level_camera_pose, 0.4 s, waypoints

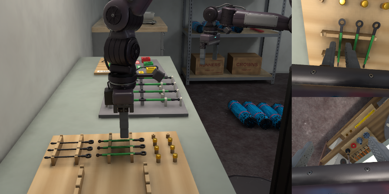R 295 331 1404, 0 100 0, -63 0 -78, 110. L -56 350 698, 0 100 0, 8 0 -100, 18. Base. Camera 412, 0 35 94, 100 0 0
R574583601500600500437500422110 L486587424500600500508500400018 B500500500

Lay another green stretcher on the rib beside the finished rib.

L486592425
